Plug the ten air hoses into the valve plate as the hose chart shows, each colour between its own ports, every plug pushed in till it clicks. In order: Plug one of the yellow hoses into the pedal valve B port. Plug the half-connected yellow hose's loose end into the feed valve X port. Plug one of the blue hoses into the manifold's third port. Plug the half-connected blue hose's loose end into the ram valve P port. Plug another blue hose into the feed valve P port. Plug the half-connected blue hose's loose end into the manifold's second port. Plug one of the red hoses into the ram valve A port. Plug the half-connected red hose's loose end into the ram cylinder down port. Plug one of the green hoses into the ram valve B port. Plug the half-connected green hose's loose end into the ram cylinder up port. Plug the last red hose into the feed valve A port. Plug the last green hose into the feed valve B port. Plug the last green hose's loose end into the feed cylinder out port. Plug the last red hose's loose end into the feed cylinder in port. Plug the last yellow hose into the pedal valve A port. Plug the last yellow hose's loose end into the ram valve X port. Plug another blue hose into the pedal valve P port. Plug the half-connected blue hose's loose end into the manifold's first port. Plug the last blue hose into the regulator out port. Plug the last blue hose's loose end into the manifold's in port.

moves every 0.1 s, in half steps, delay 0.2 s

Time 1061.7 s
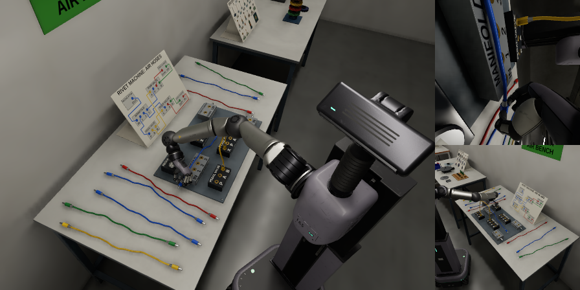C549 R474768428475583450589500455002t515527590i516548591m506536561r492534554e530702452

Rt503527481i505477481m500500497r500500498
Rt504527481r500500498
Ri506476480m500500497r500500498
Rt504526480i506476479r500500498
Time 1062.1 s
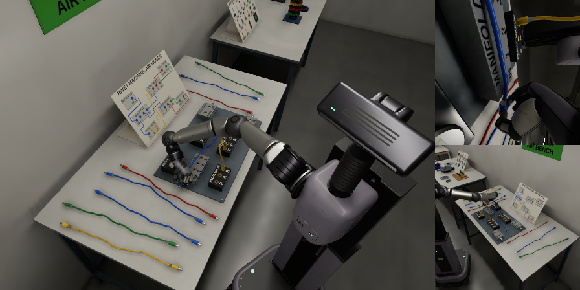C549 R474768428475583450589500455002t515528591i516548592m506536558r492534552e530702452

R501488498
R501468498t504526479i506476478m500500498r500500498
R502450497505496507500
R505440496512490523500
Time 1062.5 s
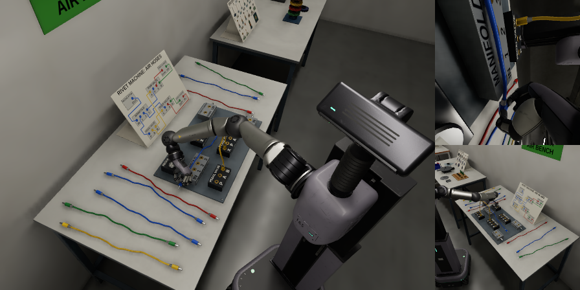C549 R474766428475583450589500455002t514528591i515548592m506536555r492534549e530702452

R505442499520486542500i506475478m500501499r500501498
R504448500523484555500
R503456502523484564500t504521485i505480484m500501499r500501499
R503462502522484566500t504521484r500501499
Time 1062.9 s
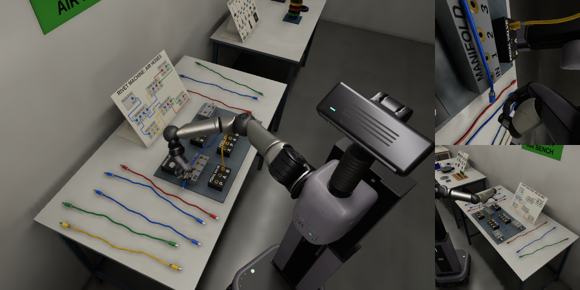C549 R474758428463581455590520462000t515535587i517541588m506537554r492535547e541704457

R503464502518482568500t504523483i505479482
R503464502515482569500t505524481r500501500
R503472502511486553500t504520486i504483486
R503482499t503516489i503486489m500500501r500500501
